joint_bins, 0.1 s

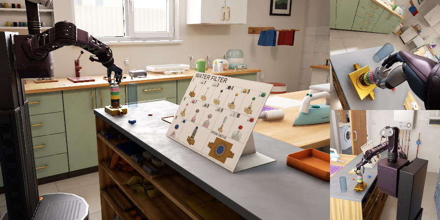R joints 116 53 -124 123 80 -38 27, 451 -108 170, -1 -1 -100, 68 73 -1, 40, tips 12 13 104, 20 65 105, 5 66 105, -8 34 56, -18 33 50. Torso joints 724. Base. Camera 447 -1765 419, 16 96 -24, 99 -17 -1

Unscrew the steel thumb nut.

124 123 135 136 106 101 182 126 128 128 128 128 128 128 128 128 128 128 128 128 128 128 128 128 128 128 128
